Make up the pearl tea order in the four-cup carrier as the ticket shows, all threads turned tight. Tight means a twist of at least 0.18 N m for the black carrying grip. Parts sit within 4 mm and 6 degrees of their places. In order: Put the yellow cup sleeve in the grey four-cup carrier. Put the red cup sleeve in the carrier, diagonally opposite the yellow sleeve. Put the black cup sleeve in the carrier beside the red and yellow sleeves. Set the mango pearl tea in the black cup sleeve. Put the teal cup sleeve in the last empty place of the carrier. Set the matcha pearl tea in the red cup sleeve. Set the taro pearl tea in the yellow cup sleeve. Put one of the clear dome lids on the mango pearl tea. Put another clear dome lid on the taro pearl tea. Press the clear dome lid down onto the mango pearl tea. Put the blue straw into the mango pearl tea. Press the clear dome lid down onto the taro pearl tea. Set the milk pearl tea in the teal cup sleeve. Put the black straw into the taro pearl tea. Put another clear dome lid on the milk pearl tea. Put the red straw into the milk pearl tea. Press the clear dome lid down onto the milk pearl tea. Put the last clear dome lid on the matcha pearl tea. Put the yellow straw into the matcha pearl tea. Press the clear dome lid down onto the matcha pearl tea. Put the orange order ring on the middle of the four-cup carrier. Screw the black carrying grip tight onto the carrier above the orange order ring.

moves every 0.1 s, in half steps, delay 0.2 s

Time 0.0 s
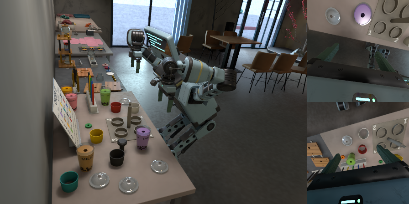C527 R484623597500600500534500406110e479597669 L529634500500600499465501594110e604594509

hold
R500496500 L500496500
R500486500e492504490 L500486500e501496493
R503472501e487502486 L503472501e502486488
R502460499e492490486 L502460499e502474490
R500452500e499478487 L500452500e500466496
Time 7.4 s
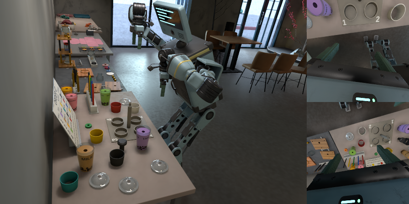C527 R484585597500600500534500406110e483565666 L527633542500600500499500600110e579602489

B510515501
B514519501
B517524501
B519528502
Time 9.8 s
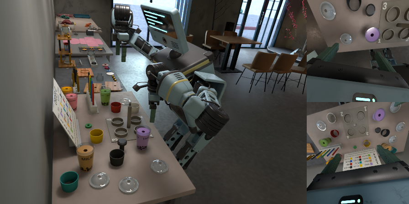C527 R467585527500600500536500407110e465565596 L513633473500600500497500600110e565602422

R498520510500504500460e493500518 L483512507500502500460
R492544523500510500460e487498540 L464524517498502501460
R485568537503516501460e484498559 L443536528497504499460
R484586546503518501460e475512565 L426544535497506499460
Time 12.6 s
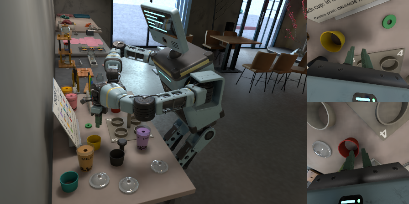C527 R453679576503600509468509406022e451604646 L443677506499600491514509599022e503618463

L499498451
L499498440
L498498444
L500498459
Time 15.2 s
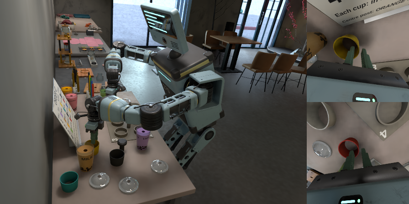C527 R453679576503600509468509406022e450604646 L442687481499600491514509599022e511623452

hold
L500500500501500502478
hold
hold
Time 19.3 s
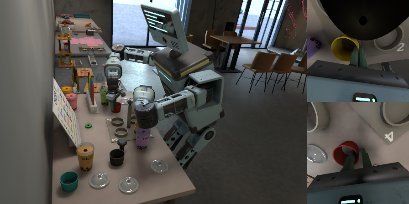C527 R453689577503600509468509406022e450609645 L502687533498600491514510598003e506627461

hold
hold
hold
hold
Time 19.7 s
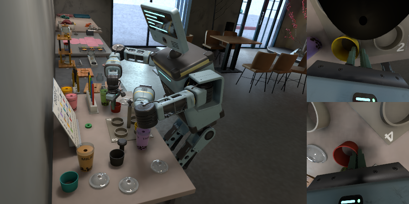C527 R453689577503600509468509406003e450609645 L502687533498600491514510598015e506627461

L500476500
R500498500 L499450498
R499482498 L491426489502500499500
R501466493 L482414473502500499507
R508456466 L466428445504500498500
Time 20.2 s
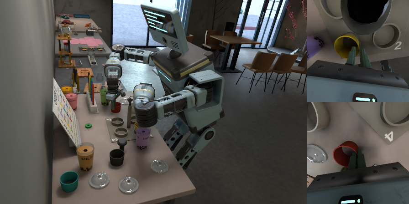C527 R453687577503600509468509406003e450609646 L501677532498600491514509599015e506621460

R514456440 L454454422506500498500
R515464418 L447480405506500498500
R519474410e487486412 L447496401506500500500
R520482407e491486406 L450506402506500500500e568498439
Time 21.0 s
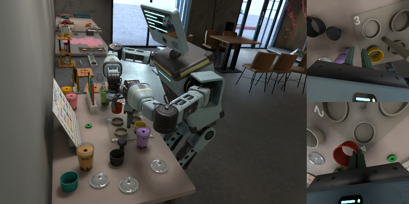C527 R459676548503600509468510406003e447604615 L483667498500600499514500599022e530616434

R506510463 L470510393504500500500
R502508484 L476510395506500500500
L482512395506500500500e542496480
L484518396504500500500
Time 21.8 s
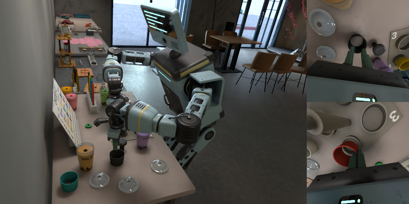C527 R462677536503600509468509406003e448605606 L474674453502600509514491599022e547618426

hold
hold
hold
hold
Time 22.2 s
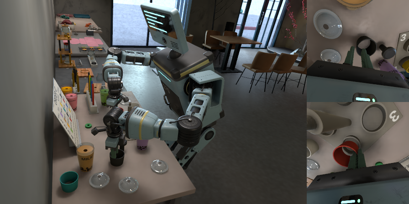C527 R462677536503600509468509406003e448605606 L474678450502600509514490598022e547619426

hold
hold
L498498501
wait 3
R502516499 L503514501
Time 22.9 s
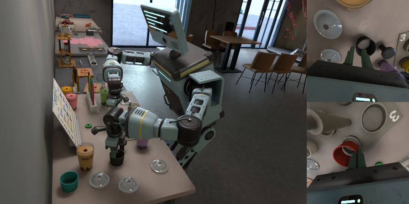C527 R462677536503600509468509406003e448605606 L474677450502600509514491599022e547619426

R503534501 L504530500
R503544501 L504542500
R500542500 L502544499
R500532500e501510493 L500536500
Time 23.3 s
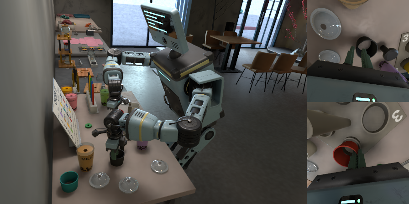C527 R462683536503600509468509406003e448609606 L474683450502600509514491599022e547621426

R500522500 L502524499
R499510498 L500510500499500503500
hold
hold
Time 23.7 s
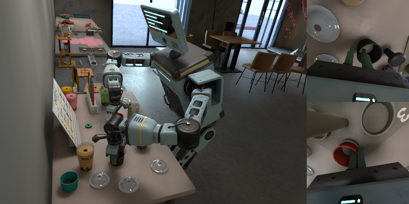C527 R462688536503600509468510406003e448611605 L474688450501600509515491599022e547623427

R500500500498500501512 L500500500500500500478
hold
R500500500500500500500
hold
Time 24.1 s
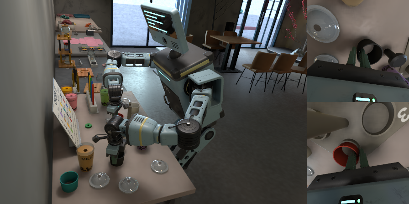C527 R462688536503600508468509406015e448611605 L474688450501600509515491599003e548623426

hold
hold
R500476500 L500480500
R500450500 L501456502
R500420500 L500428506e500466496
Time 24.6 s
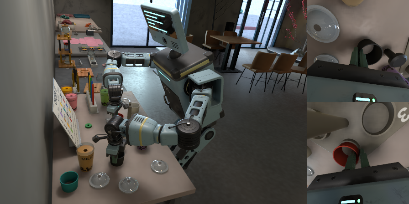C527 R462684536503600509468509406015e448610605 L474685450501600509514491599003e548623426

R500402500500500500540 L500412520
R486392504501502502540 L498418546
R469398509501502502540 L497438575
R439416515501504502540 L496466595
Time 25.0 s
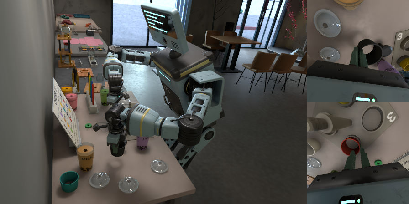C527 R460663536502600509467509406039e448599608 L474669457500600509514491599003e547616426

R416438522499506503540 L495490602e456496519
R401458528500508504535 L495504606e451500523
R395476535500510506500 L495508606502500499500e445504530
R393486540500510506500 L497514606
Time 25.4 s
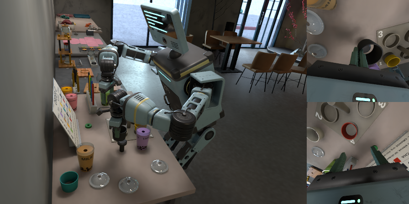C527 R445652541500600508463508407089e449593614 L473666476501600508514492599003e537615430

R395490544499510507500 L496518604
R396492548499510507500 L496524599
R399490553501510508500e500496520 L497528590
R403490558501508508500e500494520 L498532564
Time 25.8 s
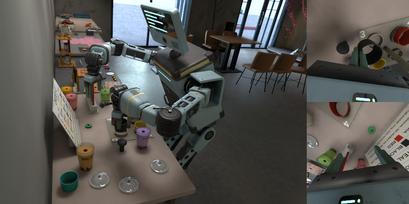C527 R422649550497600508456506411095e448594619 L472670498501600509514491599003e525618438

R404488560501508508500 L499530535
R408490565500510506500 L498518512
R410490570500510506500 L501508502
R416490574501510508500 L500500500
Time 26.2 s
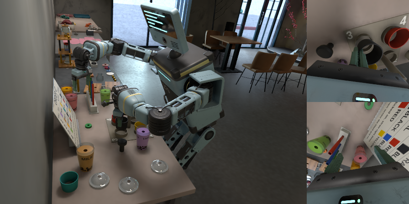C527 R399647565492599509449504414095e448593623 L472676508501600509514491599003e520622443

R420490577501510508500
R421492581500510506500
R423496585500508506500
R428508587501508508500
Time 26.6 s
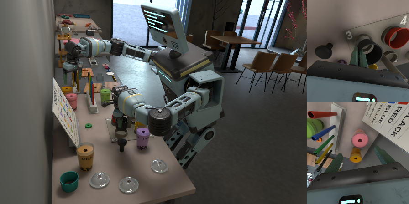C527 R383645580489599510443502418095e448595625 L472676508501600509514491599003e520622443

R436522585501508508500
R448550572502508506500
R463570552502506504500
R479568528
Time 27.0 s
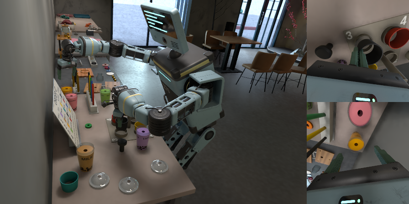C527 R369652599485598512438500422095e447599625 L472676508501600509514491599003e520622443

R492550512
R498526501
hold
R501500497
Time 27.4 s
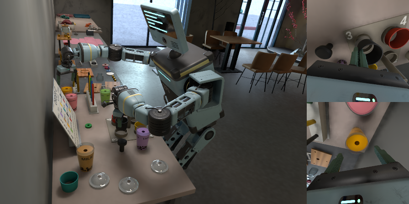C527 R367661602484598513437500422095e447605625 L472676508501600509514491599003e520622443

R501500497
R500502500 L500504500
R499512498 L499518498
R499526498 L499532498
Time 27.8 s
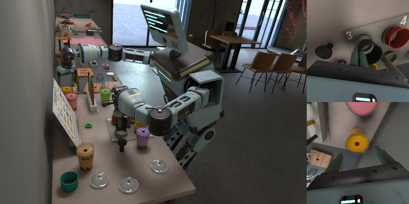C527 R367662602484598512437500422095e447605625 L472677508501600509514491599003e520622443

R500542500 L499542498e501514502
R500550500 L500544500
R500542500500502500500 L500534500
R500528500 L500522500
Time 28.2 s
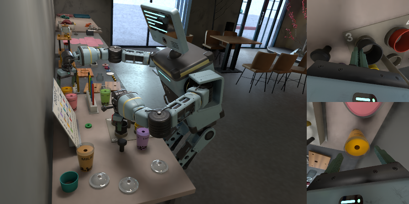C527 R367670602484598513437500422095e447609625 L472684507501600509514491599003e520625443

R500514500500500500500 L500512500
hold
hold
R500500500500500500479 L500502500500500500512
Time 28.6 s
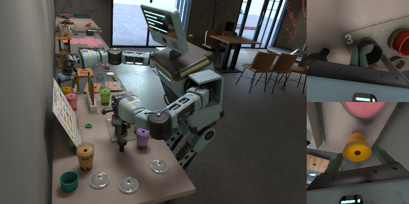C527 R367673602484598513437500422095e447611624 L472687507501600509514491599003e520627443

hold
hold
hold
hold
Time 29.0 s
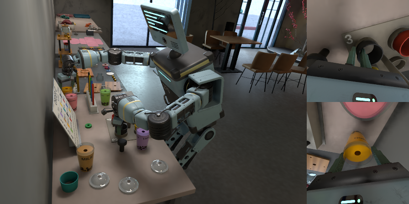C527 R367674602484598513437500422079e447611625 L472687507501600509515491599015e520627443

hold
R500478500 L500478500
R500452500 L500456500
R500420500 L497430493500502500500
R502400499 L495416478499508498507
R503388497 L485420454497516499500
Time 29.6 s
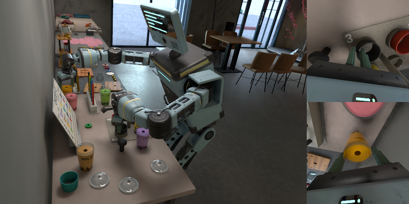C527 R367667602484598513437500422079e447607625 L472681507501600509515491599015e520623443

R507392491 L475438430496522502500e516458482
R522404475500502500500 L468458414494528502500e520466481
R540418455500504500500 L466474404494532502500e521478483
R559448438500506500500 L465488402494534502500e518490486
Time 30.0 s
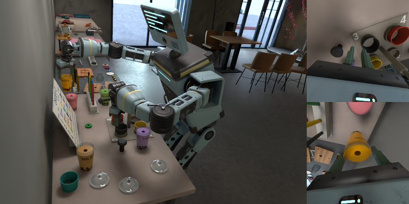C527 R369642599484598513437500423079e448596624 L467665493501600506530494595022e523614439

R569472428500508500500e510468520 L463492401494534502500e513492490
R575494425500508500500 L463496401493534503500e511494491
R577504424499508498500 L463496401493534505500e508492494
R579510424499508498500 L463494401495534504500
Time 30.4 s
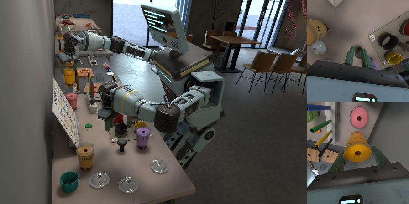C527 R381635587485598514433500426079e450589628 L460663475502600503550497586022e527612436

R579508424500508500500 L463494401495534504500
R580512427500508500500 L463496403493534505500
R580508427500508500500 L461494401494534507500
R581508429499508498500 L462496403494534507500
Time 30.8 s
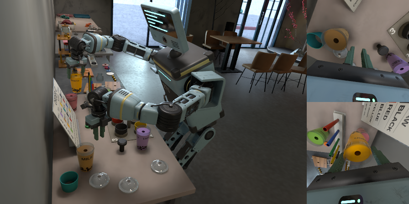C527 R397637571485598515429500430079e450588626 L452662453500600499570501571022e527611436

R584510430499508498500 L463502403496534506500
R584510432500508500500 L462514405496532506500
R585508434500508500500 L464532413496530506500
R584508437500508500500e507490454 L471556432496524506500
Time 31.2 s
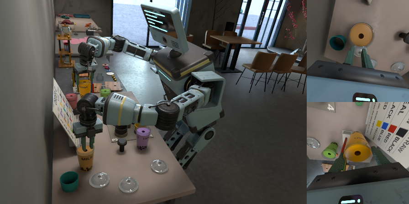C527 R417640554487598515424500435079e450587619 L443662429495600497587506549022e522611440

R586510436500508500500e510488450 L481574454497518503500
R588508437500508500500 L490568476
R587506439500508500500 L495544493
R589510443499508498500 L498526501
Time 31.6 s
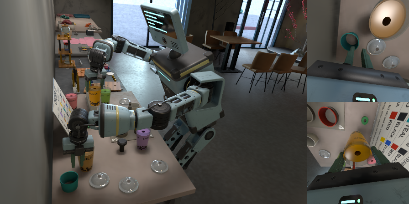C527 R434642541487598516421500439079e452585608 L439673419493600497592508537022e516617446

R591510442499508498500
R591510442500508500500
R592512444500506500500
R587520448500506500500
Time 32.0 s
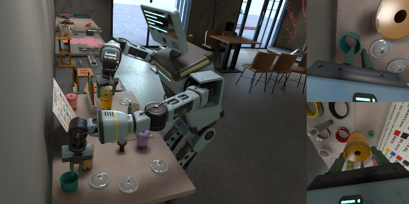C527 R453644529489598517417500444079e455585595 L439678418492600496592509537022e515619447

R581528455500506500500
R557530470500504500500
R530528483500502500500e511506476
R510518494
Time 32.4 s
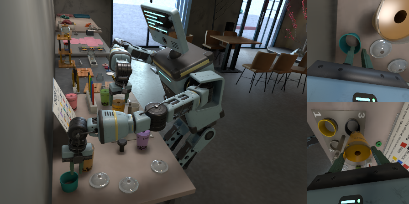C527 R471649518489598517415500448079e459588583 L439678418492600496592509537022e515619447

hold
R500498500
hold
hold
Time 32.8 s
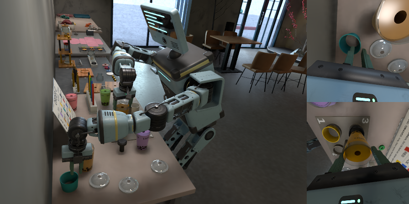C527 R474653517489598517414500448079e460588582 L439678419492600496592509537022e515619447

hold
R499514498 L504512500501502502500
R498532496 L507526501e512506488
R498552496 L506540500
R499562498 L500540500
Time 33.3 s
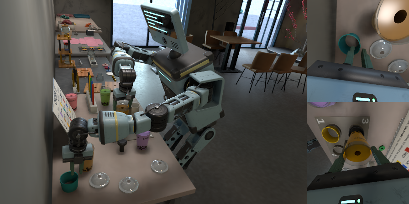C527 R473658516489598517414500448079e460590581 L439682419491600497593509536022e517620446

R500562500 L500534500
R500550500 L500520500500500500478
R500534500 L500508500
R500520500500502500511
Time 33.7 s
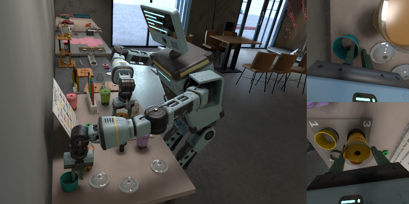C527 R473669516489598517414500448079e459597580 L439687419491600497593509536020e516623447

R500508500 L500500500
hold
hold
hold
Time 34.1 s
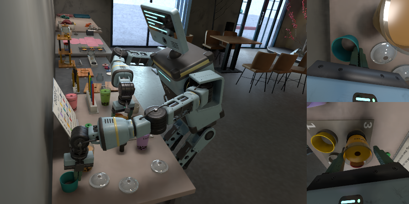C527 R473672516489598517414500449090e459599579 L439688419491600497593509536003e516623447

hold
R501480502 L500478500
R501454502 L500454500
R499426503 L500424500
R499410507500498500506 L503404501
R491408525499498498500 L508392503
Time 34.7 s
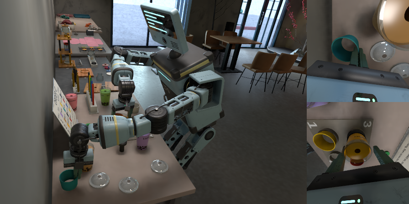C527 R473663517489598517414500449090e459594581 L439679419491600497593509536003e517619445

R479420548497500497500 L519398509499500498500e527448476
R468448570 L542412522498500494500
R462474585497500497500e472478594 L563428532497500493500
R461496592496500495500e471494606 L579452543498500490500
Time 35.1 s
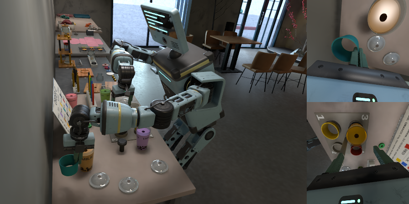C527 R469646526491598515414500449096e456585593 L444657421492600495593509536003e523608439

R460506595494500496500 L589466552498500490500
R458514596495502498500 L592482559499500492500
R458514596497502497500 L590490564500500494500
R459514593496500495500 L587494568500500494500e561496474
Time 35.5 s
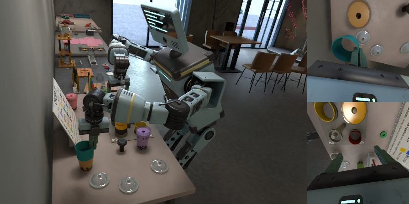C527 R460647546493599511414499449096e450586616 L462649431498600493593505536003e539606429

R459514593496500495500 L584494571e552494480
R458514596495500498500e512520610 L580494577500500496500e545500483
R460512595495500498500e522520608 L575494581e535496490
R460512595497500497500e527520601 L571496585
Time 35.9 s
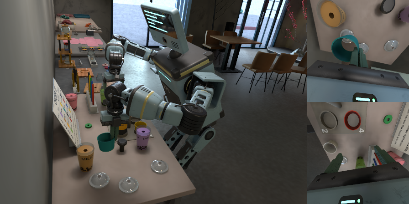C527 R451650567496600507414500449096e451591640 L480648447500600492593503536003e551605425

R459516593496500495500e532522593 L565496588
R457516594494500496500 L560496592501500497500
R459518593 L554494597
R462524590497502497500 L547496602
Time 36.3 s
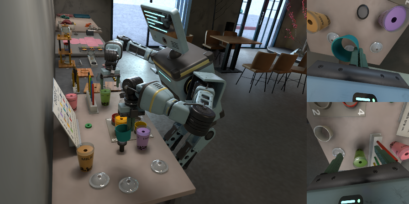C527 R443653585498600504414500449096e458596662 L493646463501600491593503536003e554604424

R463530583497502497500 L542494604
R473534559497500499500 L533494605
R485532530 L525494607
R492520512500500500500 L520494609e413474545
